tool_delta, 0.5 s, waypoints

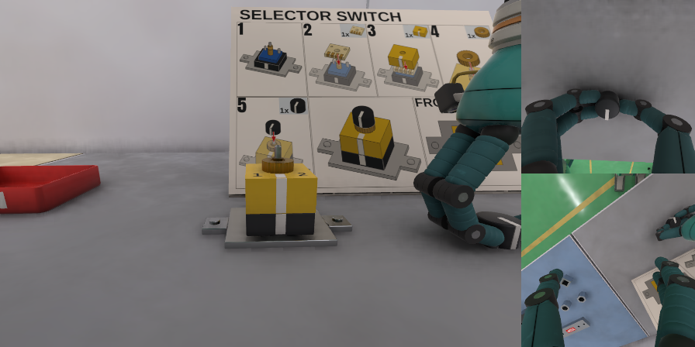R 391 -71 156, 0 100 0, -89 0 45, 126, tips 0 -75 146, 12 74 147, -12 74 147. L 196 103 188, -1 100 0, 100 1 5, 21, tips 0 20 129, 12 -17 131, -12 -17 131. Base. Camera 105, 0 24 97, 100 0 0

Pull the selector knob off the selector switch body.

R500500500 L500500501500500499503t500503500i500498500m500498500 B500500500
